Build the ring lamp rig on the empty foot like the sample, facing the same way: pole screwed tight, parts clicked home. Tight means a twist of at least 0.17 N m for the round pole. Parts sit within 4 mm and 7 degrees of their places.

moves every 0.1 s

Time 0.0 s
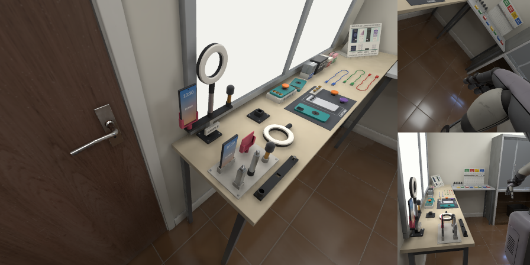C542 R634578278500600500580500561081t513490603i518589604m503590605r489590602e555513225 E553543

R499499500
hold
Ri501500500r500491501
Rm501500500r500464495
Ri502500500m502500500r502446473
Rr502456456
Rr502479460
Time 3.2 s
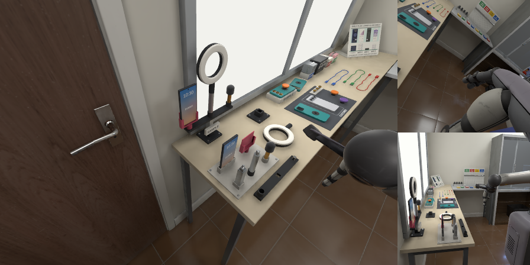C542 R579580305505598518592489538081t513489603i520589604m505590605r491533555e584534219 E553543

R479489462482499505500e509510493
R483490468485498504500e507508495
R488492476489498503500e505506496
R493494485493499502500e503504498
hold
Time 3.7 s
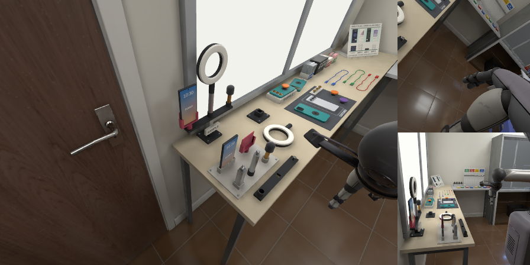C542 R573577293499600500591501541081t513489603i520589604m505590605r491533555e587538216 E553543

hold
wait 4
R498499501
hold
hold
hold
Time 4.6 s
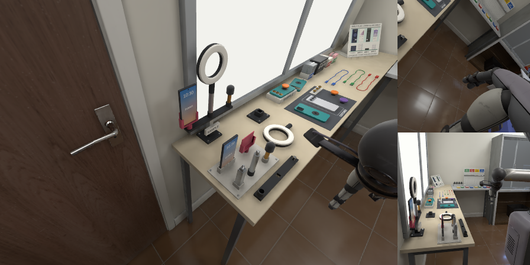C542 R573577293499600499591501541081t513489603i520589604m505590605r491533555e587538216 E553543

hold
E491501
E469502
E437505
E404507
E376510
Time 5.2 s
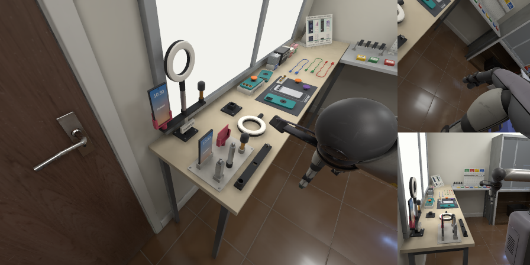C543 R558576307499600499580501560081t513489603i520589604m505590605r491533555e588538236 E540544

E360511
E357511
E366510
E388508
E420506
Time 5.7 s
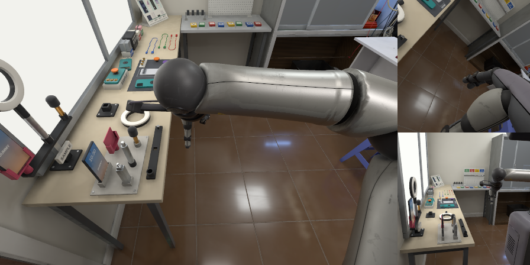C547 R492575326500600499521501598081t513489603i520589604m505590605r491533555e563537293 E499547

hold
hold
hold
hold
hold
hold
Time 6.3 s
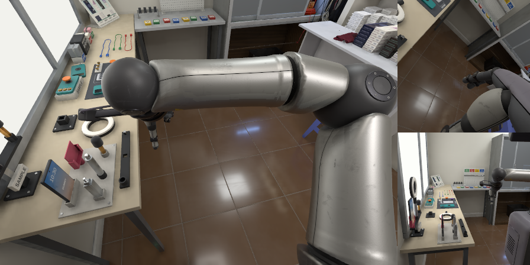C547 R478575324500600499505501600081t513489603i520589604m505590605r491533555e553536302 E490548

hold
B500499501
B501497504
B503493509
B505489515
B506485520
